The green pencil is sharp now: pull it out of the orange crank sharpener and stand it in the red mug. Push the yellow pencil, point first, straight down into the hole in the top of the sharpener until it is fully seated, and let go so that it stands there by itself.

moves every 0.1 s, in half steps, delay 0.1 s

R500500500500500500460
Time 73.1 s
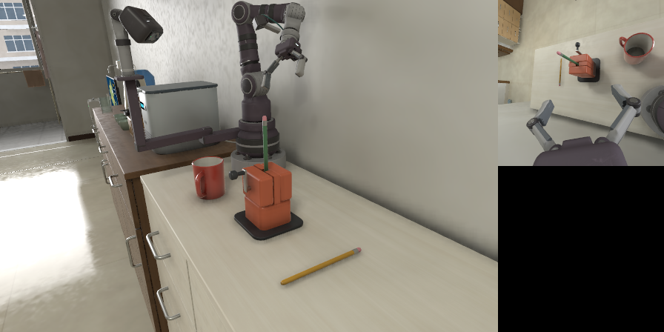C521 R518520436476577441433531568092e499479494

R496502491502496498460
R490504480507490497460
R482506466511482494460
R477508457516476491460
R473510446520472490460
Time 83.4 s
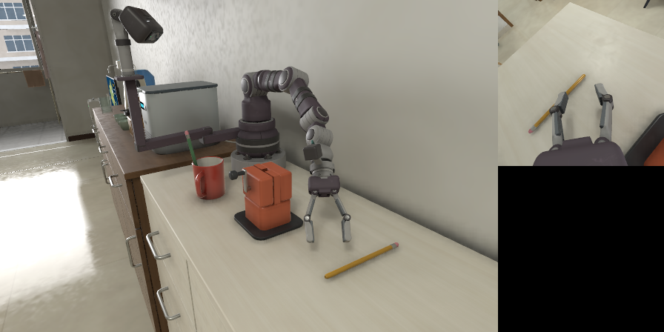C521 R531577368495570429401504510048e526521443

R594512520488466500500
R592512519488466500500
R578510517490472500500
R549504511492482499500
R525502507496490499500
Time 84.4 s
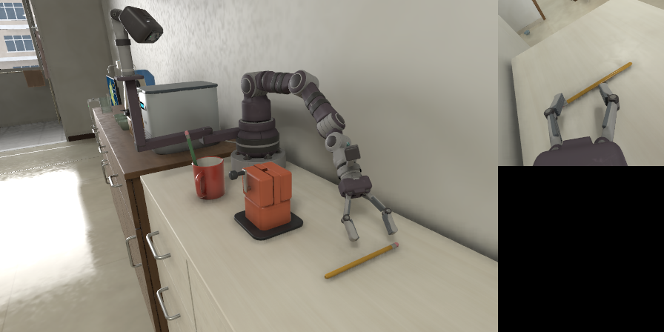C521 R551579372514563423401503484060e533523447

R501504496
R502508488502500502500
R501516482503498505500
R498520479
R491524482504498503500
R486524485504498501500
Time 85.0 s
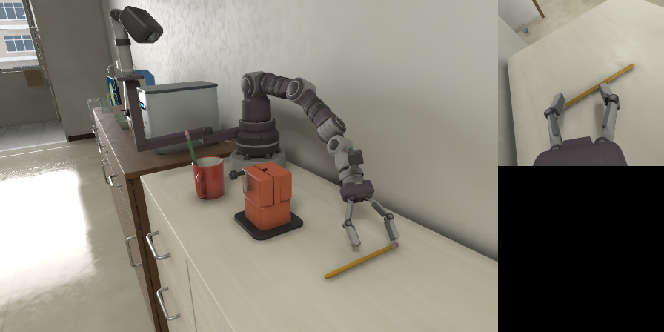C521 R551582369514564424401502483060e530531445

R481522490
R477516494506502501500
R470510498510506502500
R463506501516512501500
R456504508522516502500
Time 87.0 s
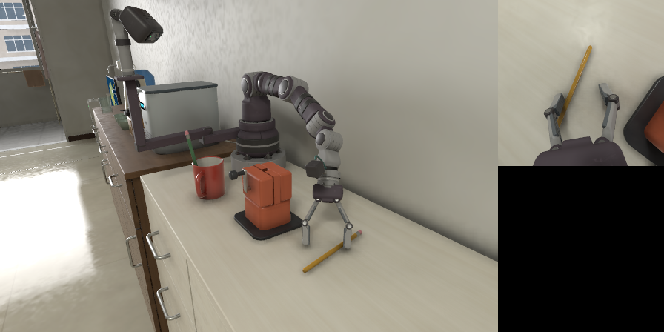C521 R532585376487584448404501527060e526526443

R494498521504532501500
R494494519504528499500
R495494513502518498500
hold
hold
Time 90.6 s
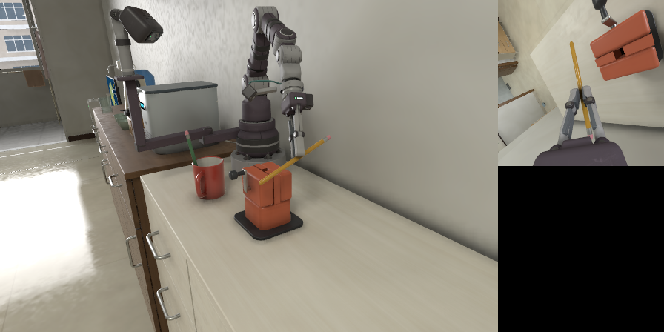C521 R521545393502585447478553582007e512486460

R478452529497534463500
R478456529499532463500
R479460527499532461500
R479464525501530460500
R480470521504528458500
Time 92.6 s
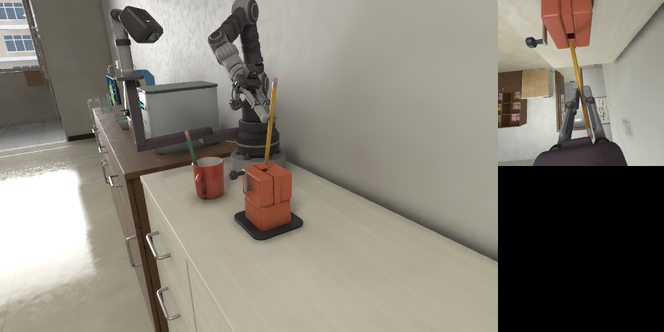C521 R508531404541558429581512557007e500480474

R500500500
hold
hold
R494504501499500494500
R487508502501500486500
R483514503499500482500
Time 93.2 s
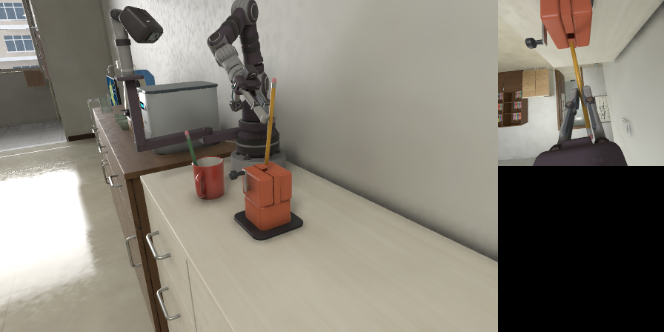C521 R507532404541556429582511556007e500480474

R483516503499500482500
R487524502
R494532501499500492500
R498546502
R500558502
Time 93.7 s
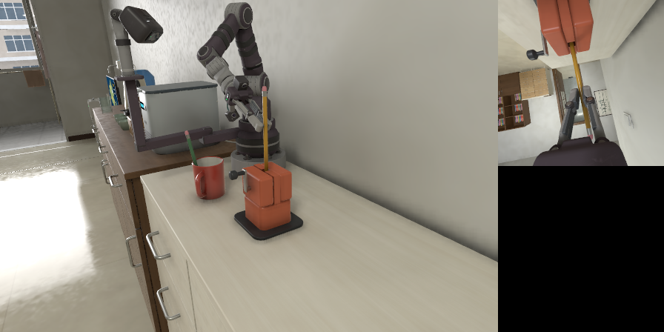C521 R505536405547552428583503556007e496482468

R500562502
R500560500
R500550500
R500538500
hold
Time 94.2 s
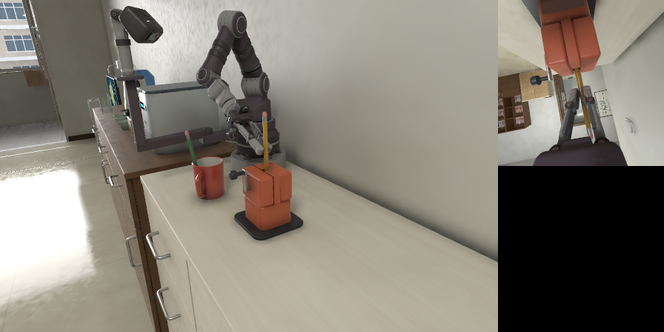C521 R505549405547551428583502556007e491488460

R500510500
hold
hold
hold
R500506500502500502517
hold
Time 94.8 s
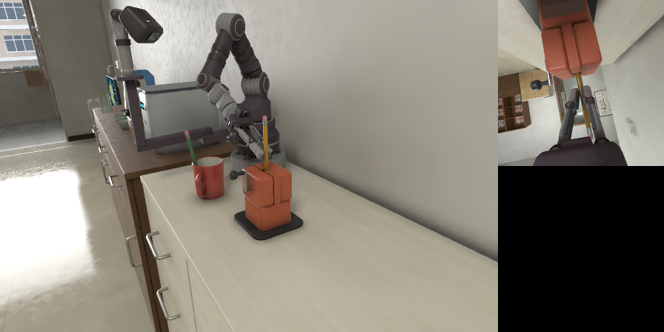C521 R505550405547551428583503556008e491489459

hold
hold
hold
hold
R495494507
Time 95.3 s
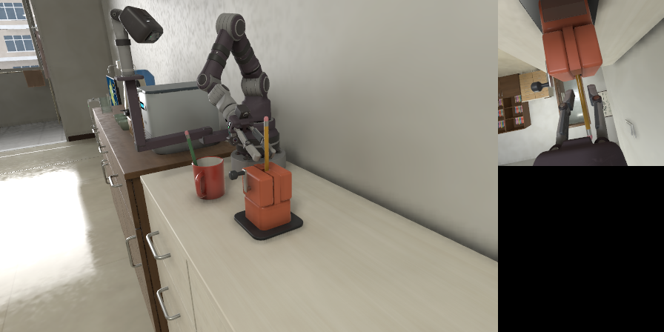C521 R505550405547551428583503556024e491489459

R486486522502500500500
R475472538506502503500
R466462553511502506500
R466456553515500509500
R472460544516500511500
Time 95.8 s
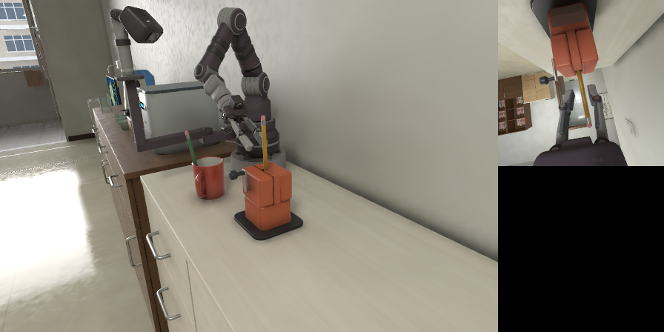C521 R501545411545555430583503556024e491485464

R480472529514500511500
R489484516
hold
R500498502502500500500
hold
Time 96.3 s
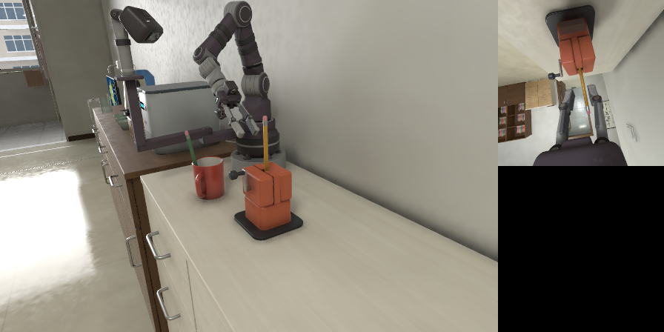C521 R497541416542562434583503556024e495481472

hold
hold
hold
hold
hold
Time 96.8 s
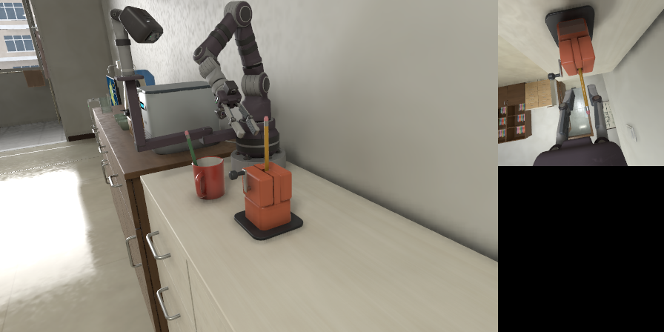C521 R497541416542563434583503556024e495481472

hold
hold
hold
hold
hold
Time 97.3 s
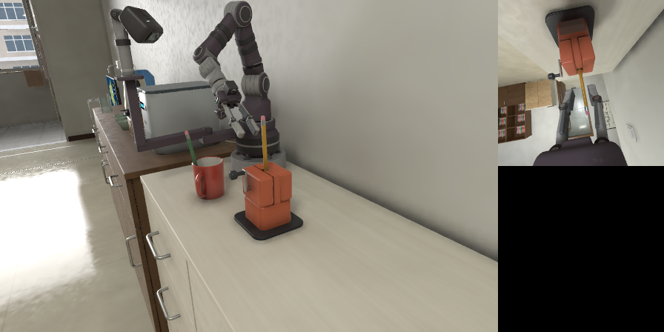C521 R497541416542563434583503556024e495481472

hold
hold
hold
hold
hold
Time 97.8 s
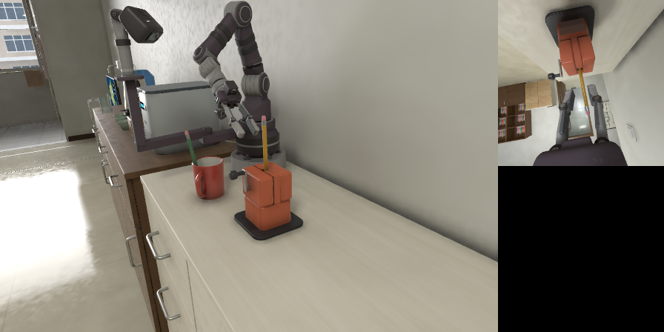C521 R497541416542563434583503556024e495481472

hold
hold
hold
hold
hold
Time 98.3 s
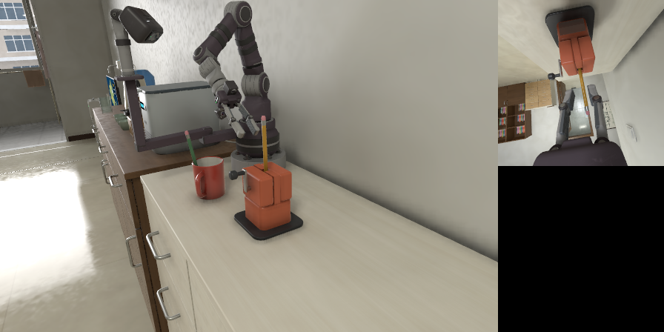C521 R497541416542563434583503556024e495481472

done
